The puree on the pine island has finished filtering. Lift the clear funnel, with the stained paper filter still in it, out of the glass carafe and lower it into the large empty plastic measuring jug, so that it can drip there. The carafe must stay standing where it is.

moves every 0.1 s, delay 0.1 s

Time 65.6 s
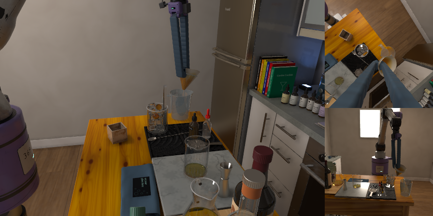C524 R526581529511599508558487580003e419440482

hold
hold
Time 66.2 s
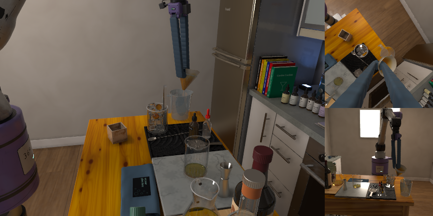C524 R526581529511599509558486580003e419440482

hold
hold
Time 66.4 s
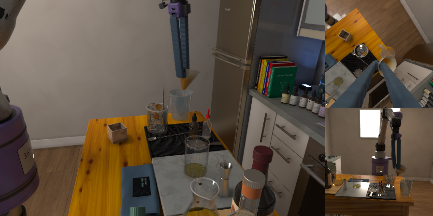C524 R526581529511599509558486580003e419440482

hold
R497500506
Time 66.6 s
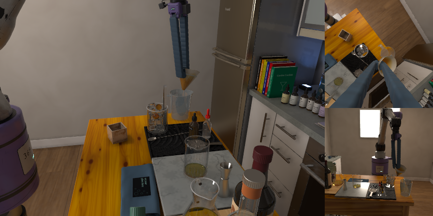C524 R526581529511599509558486580003e419440482

R494503512
R490509521499501499500
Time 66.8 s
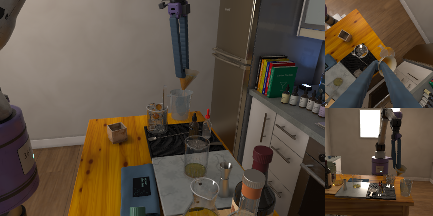C524 R525581531511599509558486580003e419440482

R487515526498502498500
R488523524498502497500
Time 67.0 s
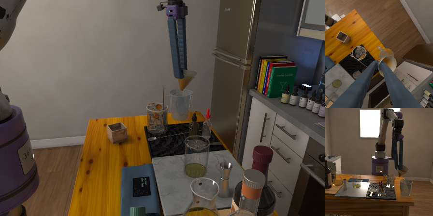C524 R522585537512599507559487580003e418441487

R491529518498501497500
R495530510
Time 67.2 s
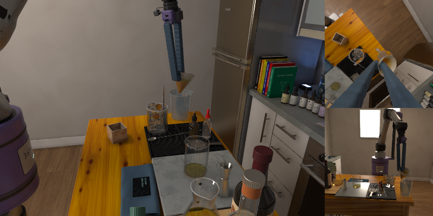C524 R520592541514599505560488579003e418442491

R498527504
R498522500500501500500
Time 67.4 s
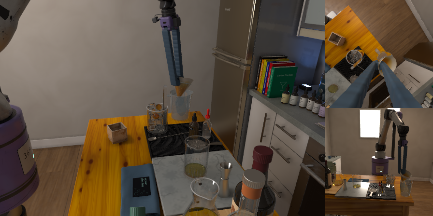C524 R520598543514599504560488579003e419444493

R499517499
R499511500
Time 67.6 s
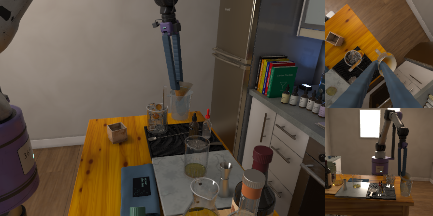C524 R520602543514599504560488579003e421446494

R499507500
hold
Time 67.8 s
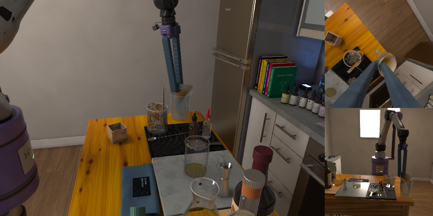C524 R520604543515599504560488579003e421446494

hold
hold
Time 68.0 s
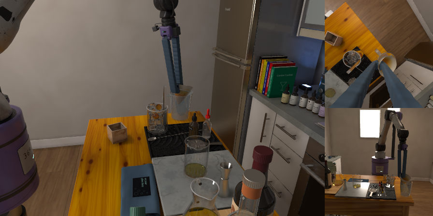C524 R520605543515599504560488579003e422446494

hold
R499499500
